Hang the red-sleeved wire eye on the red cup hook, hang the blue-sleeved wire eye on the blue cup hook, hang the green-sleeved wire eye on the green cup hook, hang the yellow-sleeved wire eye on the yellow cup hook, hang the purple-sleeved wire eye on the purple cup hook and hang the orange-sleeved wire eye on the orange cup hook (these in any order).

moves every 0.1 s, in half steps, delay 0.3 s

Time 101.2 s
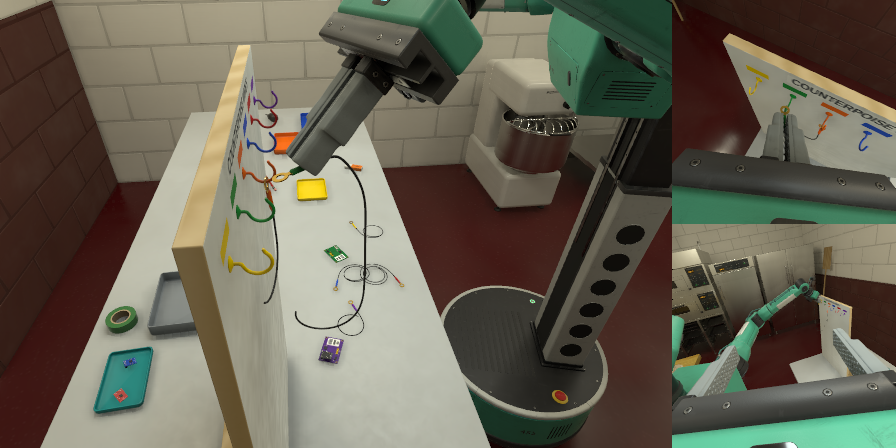C536 R583470527485507401401500515110e579549621 L495535317440572464456508589003e612533340

L494506500
L492508499
L492508499
L496506500
L499504502
L501504503
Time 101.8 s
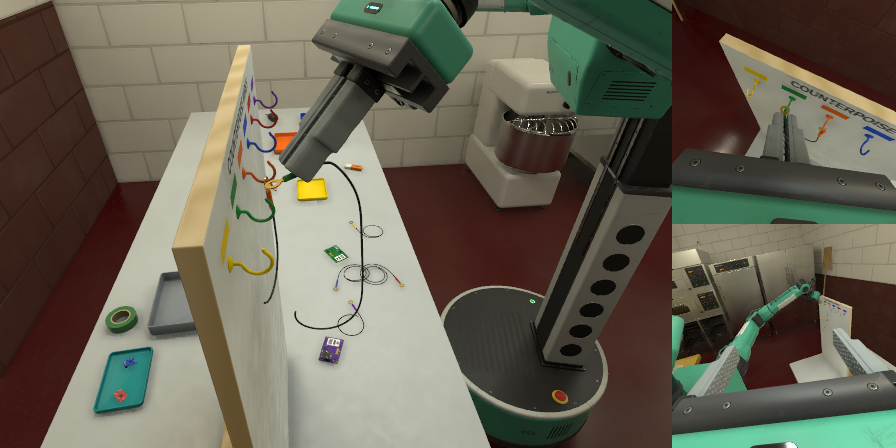C536 R583470527485507401401500515110e579549621 L493537317440572464456508589003e611533341

L504504502
L506504502
L507506503499500502500
L507508503500500506500
L510508502499500513500
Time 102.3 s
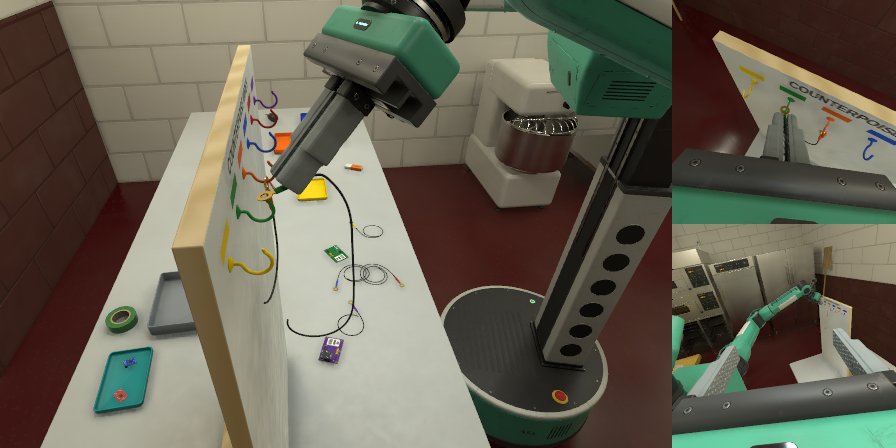C536 R583470527485507401401500515110e579549621 L492539316440572464456508589003e611533341

L509508504497500523500
L507510503495500533500e547530491
L505510504495500537500e548532494
Re501502498 L501510503495502537500e544532494
L498510504496502535500
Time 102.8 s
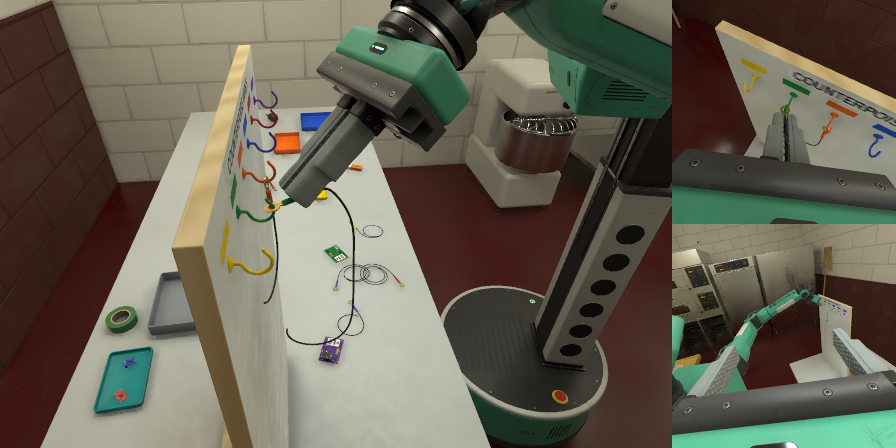C536 R582470527485507401401500515110e579549621 L493542316434565463454504589003e617536339

L498506504498502532500
L501506503499500519500
L503498503500500506500
L503498503
hold
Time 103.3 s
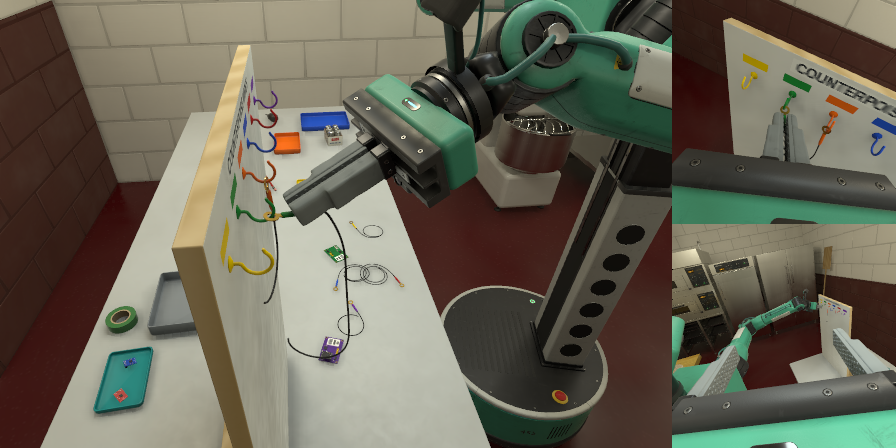C536 R583470527485507401401500515110e579549621 L492545316416539461455492589003e629544337

hold
hold
hold
hold
hold
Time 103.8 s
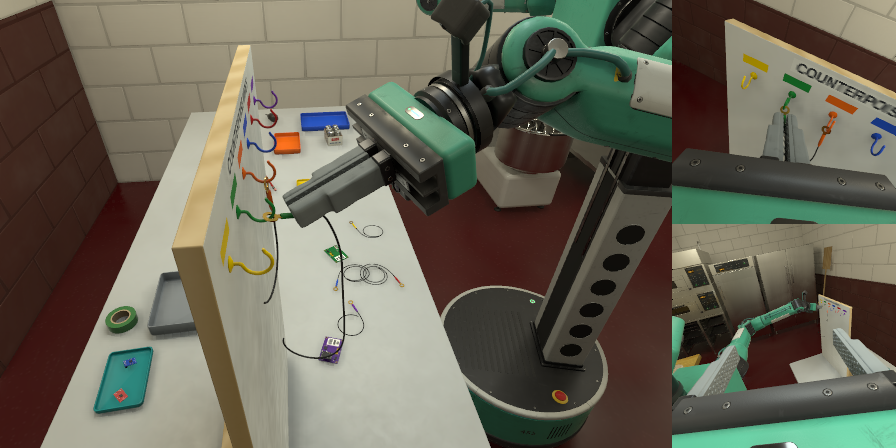C536 R583470527485507401401500515110e579549621 L492545316415536461455491589003e630544337

hold
hold
hold
hold
L503498503500500500513
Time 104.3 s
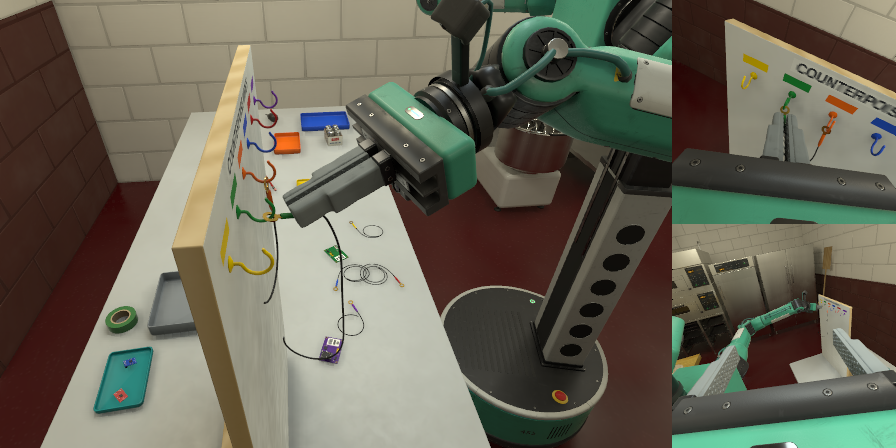C536 R583470527485507401401500515110e579549621 L492545316415536461455491589003e630544337

hold
hold
hold
hold
hold
hold
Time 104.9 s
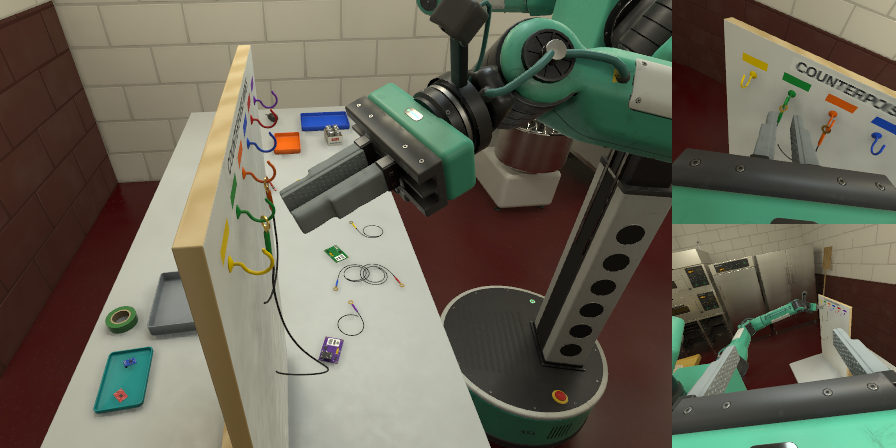C536 R582470527485507401401500515110e579549621 L492546317415536461455491589016e630545337

L504496502
L504494500
hold
hold
hold
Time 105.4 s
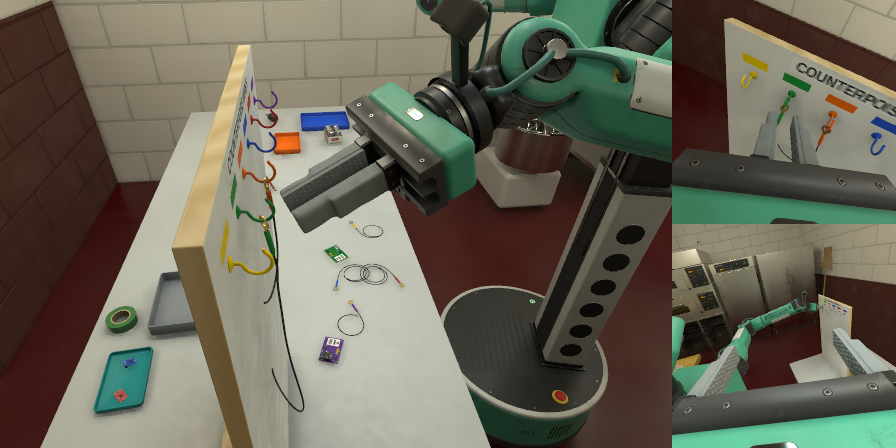C536 R583470527485507401401500515110e579549621 L492546317415536461455491589016e630544337

hold
hold
hold
hold
hold
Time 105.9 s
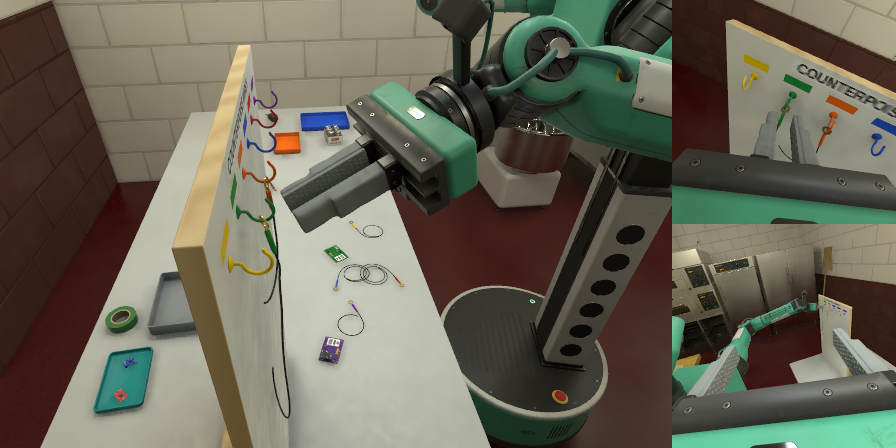C536 R583470527485507401401500515110e579549621 L492545316415536461455491589016e630545337

hold
hold
hold
hold
hold
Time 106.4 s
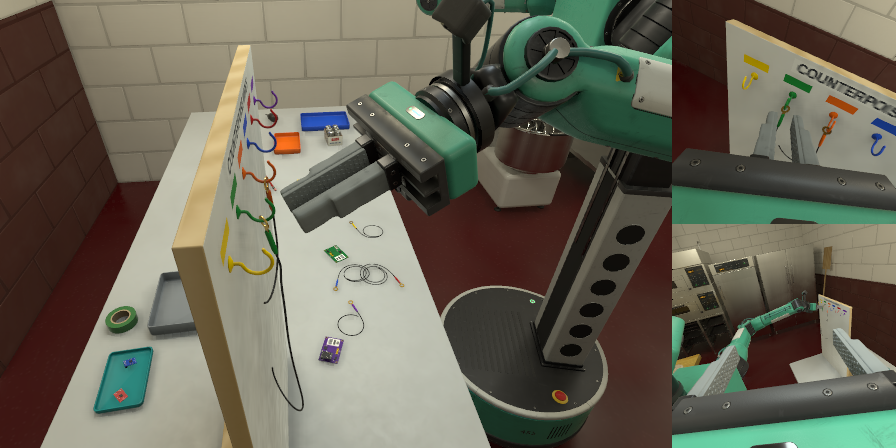C536 R583470527485507401401500515110e579549621 L492545316415536461455491589016e630545337

L517500507500502500500
L530506512498506499500
L544524525496512500500
L547544539496518500500
L537568552496522500500e552526504
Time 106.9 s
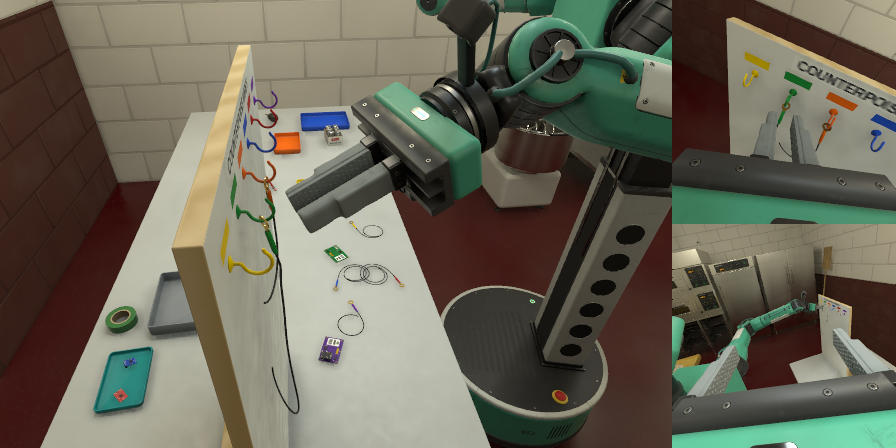C536 R582470527485507401401500515110e579549621 L494546317415536462456492590016e631545337

L519584560496526500500e537522505
L501592561496528498500e521508502
L493594560496526498500e504496500
L491594559496526498500e490490498
L492594562497528497500e484492498
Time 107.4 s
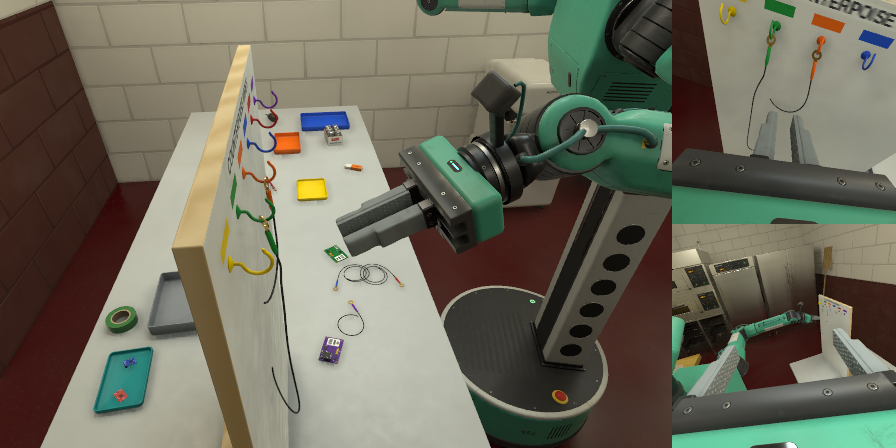C536 R583470527485507401401500515110e579549621 L502563329409535477474496597016e644552338

L495590563497530497500
L499588565497530497500
L505594565498532495500
L509588567498532495500
L513578562499530493500
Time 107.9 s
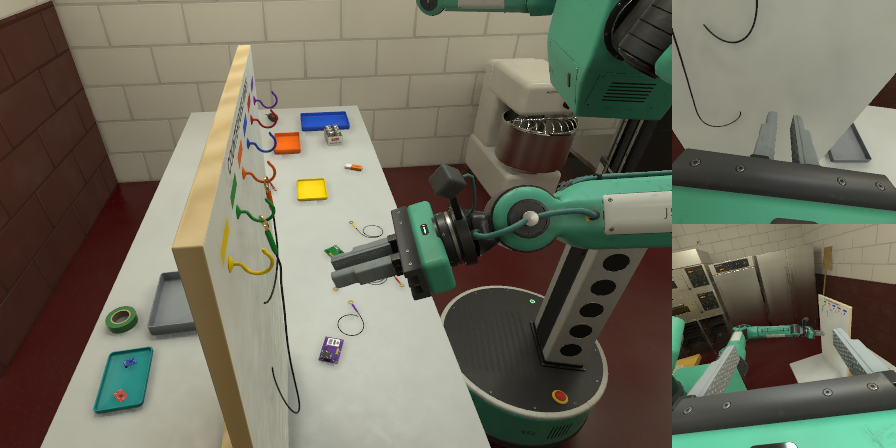C536 R583470527485507401401500515110e579549621 L500589345407536500500499600016e642550338

L516566554499528493500
L520566556499528493500
L523570559497530492500
L523574564497534492500
L525578565497536492500
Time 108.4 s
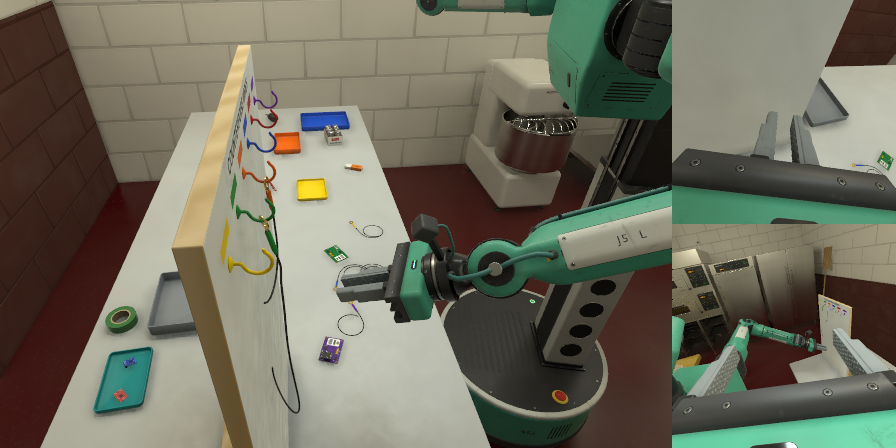C536 R582470527485507401401500515110e579549621 L502610360413542525527501596016e631541337

L521576563495536491500
L520576562495536491500
L516578561497538492500
L514580560496538494500
L510580558496536494500
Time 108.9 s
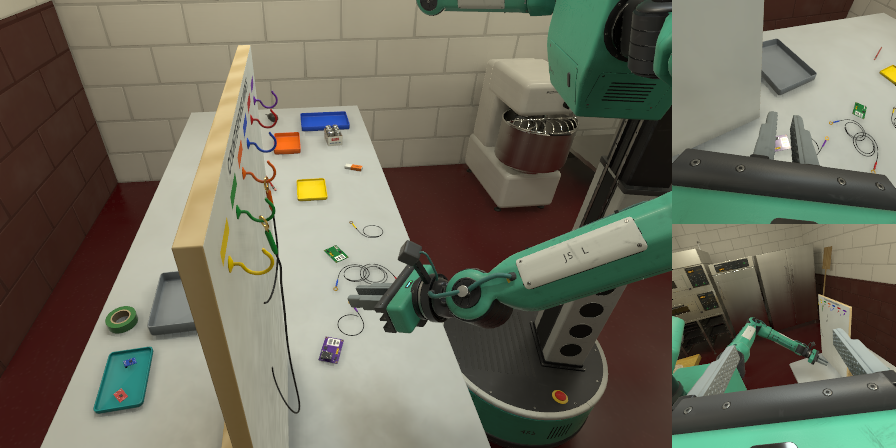C536 R582470527485507401401500515110e579549621 L508631376428549549557501582016e618542339

L507580557495536496500
L506582559493536495500e413544542
L506578554493534495500e418544546
L502566548494530498500e429544546
L503550534496522498500
